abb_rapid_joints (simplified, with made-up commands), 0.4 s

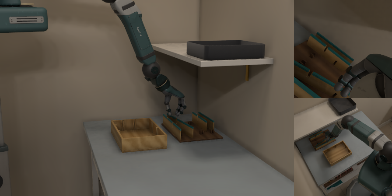R joints 12 90 67 -15 11, 680 -106 907, 4 11 -99, 94 -35 0, 16, tips 15 31 124, 24 62 125, 6 63 125. Torso joints 980. Base. Camera -368 -1379 1350, 56 79 -22, 82 -58 0
MoveAbsJ [11.7,90.4,66.9,-14.9,11.4], v10, fine, tool0;
g_MoveTo 16.1;
Set_thumb [15.2,31.3,124.2];
Set_index [23.5,62.2,125.5];
Set_middle [6.0,62.5,125.2];
Set_torso [980.4];
Set_base [0.0,0.0,0.0];

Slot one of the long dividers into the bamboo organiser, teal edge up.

MoveAbsJ [12.6,95.9,60.4,-13.8,10.4], v80, fine, tool0;
g_MoveTo 16.4;
Set_thumb [15.5,31.6,124.8];
Set_index [23.5,62.4,125.5];
Set_middle [6.0,62.7,125.3];
